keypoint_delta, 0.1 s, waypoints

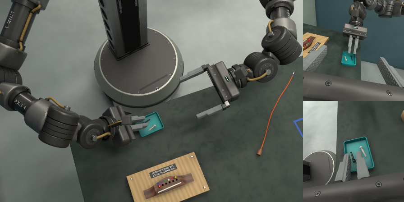R -26 835 244, 70 64 31, 41 0 -91, 13. L 118 733 291, -91 21 -35, -36 0 93, 110. Camera 868, 0 94 35, 100 0 0

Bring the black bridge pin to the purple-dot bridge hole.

R501512500501500500501500500 L500501500
